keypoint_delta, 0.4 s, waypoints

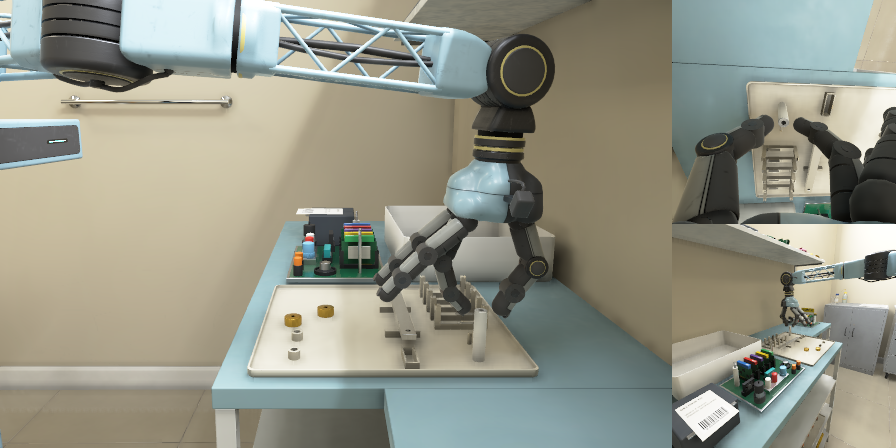R 186 233 674, -5 100 0, -100 -5 0, 26, tips 0 -26 176, 30 125 157, 0 23 178, -30 125 157. Camera 321, 0 20 98, 100 0 0

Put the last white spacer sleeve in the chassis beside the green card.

R500514501504500500495499500t500499500i500500500m500500500r500500500
